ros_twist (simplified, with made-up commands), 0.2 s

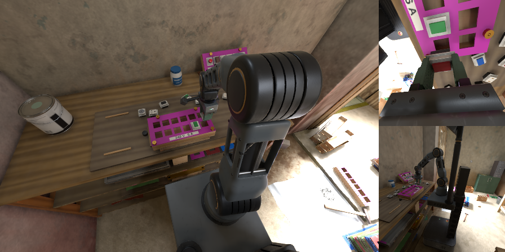R 411 -59 143, 1 0 -100, 100 -1 1, 36. Base. Camera 8 146 677, 55 -17 -82, -30 -96 0

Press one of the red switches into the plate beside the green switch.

twist: {linear: {x: 0.003, y: -0.003, z: -0.112}, angular: {x: 0.00, y: 0.00, z: 0.00}}
gripper: {position: 0.000}
cmd_vel: {linear: {x: 0.000, y: 0.000}, angular: {z: 0.00}}
